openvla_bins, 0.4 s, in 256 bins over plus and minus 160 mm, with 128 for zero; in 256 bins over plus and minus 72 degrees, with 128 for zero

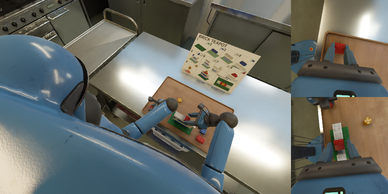R 260 131 774, -49 12 86, 55 -73 41, 46. L 44 77 896, -42 16 89, 55 -73 39, 31. Base. Camera 1696, 0 -49 -87

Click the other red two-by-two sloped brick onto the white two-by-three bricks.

170 145 116 128 133 138 124 151 127 104 136 129 71 0 128 128 128
